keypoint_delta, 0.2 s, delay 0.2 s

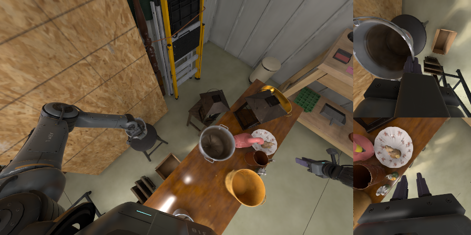R 708 735 23, 1 94 35, 100 -5 8, 26. L -270 923 220, -9 99 10, 69 13 -72, 4. Base. Camera 1667, 0 93 36, 100 0 0

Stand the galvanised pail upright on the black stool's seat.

R500500500 L491589504493499504496500493 B500500500
